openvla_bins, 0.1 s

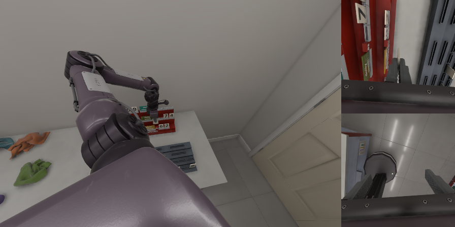R 464 388 175, 0 69 73, 55 61 -58, 110. L -109 44 808, 0 69 73, 15 72 -68, 3. Base. Head 57 46. Camera 839, 0 -69 -73

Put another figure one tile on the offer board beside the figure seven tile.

128 128 128 128 128 128 255 131 113 137 128 128 128 0 128 128 128 128 128
